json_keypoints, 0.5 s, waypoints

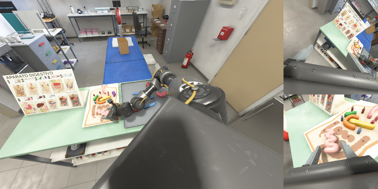R 522 -165 886, 75 34 -57, 42 -91 2, 66. L 375 432 1214, 72 -30 -63, -13 -95 29, 110. Base. Head -50 49. Camera 100 -60 1487, 42 -51 -75, -77 -64 0
{"right": {"points": [432.0, -205.3, 954.7, 503.7, -126.1, 885.3, 539.8, -203.7, 886.9]}, "left": {"points": [289.4, 467.4, 1289.5, 366.5, 370.3, 1232.6, 384.0, 493.4, 1194.7]}, "base": [0.0, 0.0, 0.000], "head": [-0.875, 0.849]}

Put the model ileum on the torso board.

{"right": {"points": [432.2, -205.4, 953.7, 512.4, -144.2, 884.7, 531.7, -185.7, 885.6]}, "left": {"points": [289.5, 467.5, 1289.4, 366.6, 370.3, 1232.6, 384.1, 493.4, 1194.6]}, "base": [0.0, -0.1, 0.000]}
